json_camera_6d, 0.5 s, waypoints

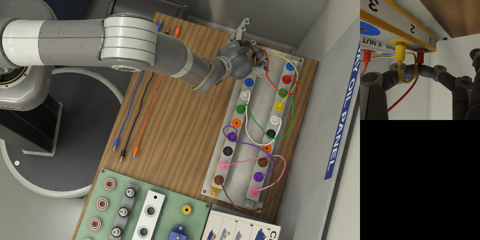R 250 -213 1433, 70 -33 64, -56 -81 19, 0, tips 0 -12 157, 30 99 174, 0 8 160, -30 99 174. Base. Camera 1408, 0 -23 -97
{"arm": {"position": [0.250, -0.213, 1.433], "rotation": [-0.453, 0.489, 0.746, -0.557, -0.808, 0.192], "gripper": 0.000, "thumb": [0.000, -0.012, 0.157], "index": [0.030, 0.099, 0.174], "middle": [0.000, 0.008, 0.160], "ring": [-0.030, 0.099, 0.174]}, "base": [0.000, 0.000, 0.000]}

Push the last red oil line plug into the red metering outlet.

{"arm": {"position": [0.248, -0.212, 1.434], "rotation": [-0.462, 0.490, 0.739, -0.558, -0.809, 0.188], "gripper": 0.000, "thumb": [0.000, -0.017, 0.157], "index": [0.030, 0.117, 0.163], "middle": [0.000, 0.013, 0.159], "ring": [-0.030, 0.116, 0.164]}, "base": [0.000, 0.000, -0.001]}
